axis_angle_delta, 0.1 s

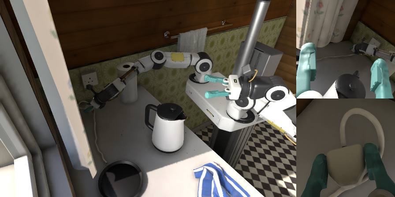R 745 -215 73, 67 -35 -65, -47 -88 -1, 45. L 354 252 410, 85 -52 -7, -51 -85 11, 72. Camera 723 674 747, -28 -75 -60, -94 35 0

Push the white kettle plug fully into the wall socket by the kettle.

right position: -3.5 1.8 1.2; rotation: 0.00 0.01 1.00 5.5; gripper: 3.5
left position: 0.0 0.0 0.0; rotation: 0.78 -0.52 0.35 0.1
